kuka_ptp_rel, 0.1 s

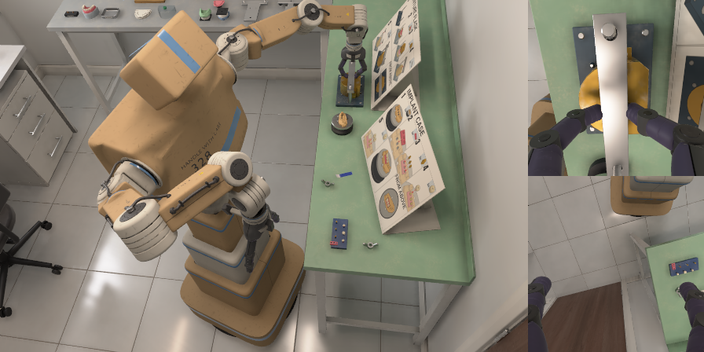R joints 130 25 -105 105 -83 36 78, 358 -198 377, 0 0 -100, 0 100 0, 126, tips 0 -74 146, 0 74 147. L joints 82 69 -122 37 -61 28 -96, 259 713 96, -2 0 -100, 95 31 -1, 19, tips 0 17 145, 0 -19 146. Torso joints 637. Base. Camera 689 -574 1384, -34 45 -82, 88 45 -12

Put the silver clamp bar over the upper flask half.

R: PTP_REL {A1 0.00, A2 -0.07, A3 0.00, A4 -0.06, A5 0.00, A6 0.02, A7 0.01}
L: PTP_REL {A1 -0.08, A2 -0.09, A3 -0.09, A4 -0.18, A5 0.06, A6 0.18, A7 -0.01}
L: GRIP(4.8)
L: SET_thumb({thumb_x 0.0, thumb_y 13.0, thumb_z 6.0})
L: SET_index({index_x 0.0, index_y -20.0, index_z 12.0})
